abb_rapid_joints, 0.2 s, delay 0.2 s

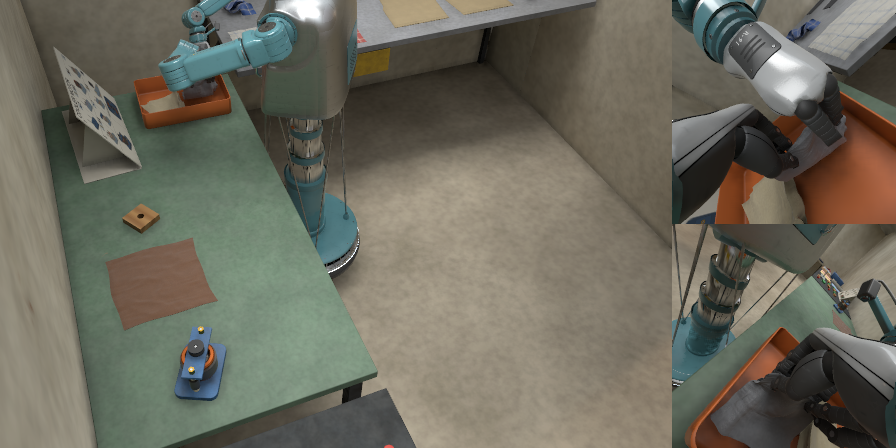R joints 65 30 -85 88 102 -66 -75, 379 -67 85, 0 0 -100, -55 84 0, 0, tips 15 37 124, 21 49 125, 4 50 125. L joints 76 20 -104 94 48 -39 36, 442 -29 85, 1 0 -100, -55 83 -1, 0, tips 15 -34 124, 22 -49 125, 4 -48 125. Torso joints 394. Base. Camera -421 1865 1512, 10 -67 -73, -98 -19 3
T_ROB_R: MoveAbsJ [65.0,29.9,-85.1,87.8,101.6,-66.2,-75.4], vmax, fine, tool0;
T_ROB_R: g_MoveTo 0.0;
T_ROB_R: Set_thumb [14.6,36.7,124.0];
T_ROB_R: Set_index [21.5,48.5,125.1];
T_ROB_R: Set_middle [4.5,49.8,125.4];
T_ROB_L: MoveAbsJ [75.8,20.3,-104.0,94.3,48.2,-38.8,36.2], vmax, fine, tool0;
T_ROB_L: g_MoveTo 0.0;
T_ROB_L: Set_thumb [15.4,-34.1,124.3];
T_ROB_L: Set_index [21.6,-49.0,125.3];
T_ROB_L: Set_middle [3.8,-48.0,125.4];
Set_torso [393.6];
Set_base [0.0,0.0,0.0];

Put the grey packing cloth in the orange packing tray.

T_ROB_R: MoveAbsJ [62.2,26.4,-86.6,86.7,98.2,-62.9,-73.5], vmax, fine, tool0;
T_ROB_R: Set_thumb [22.8,84.5,92.8];
T_ROB_R: Set_index [16.4,16.5,104.0];
T_ROB_R: Set_middle [5.3,32.2,114.3];
T_ROB_L: MoveAbsJ [72.1,24.6,-104.7,97.2,42.9,-37.4,37.3], vmax, fine, tool0;
T_ROB_L: Set_thumb [23.2,-84.6,92.7];
T_ROB_L: Set_index [16.0,-15.1,103.3];
T_ROB_L: Set_middle [5.8,-30.9,114.4];
Set_base [-0.1,0.2,0.0];
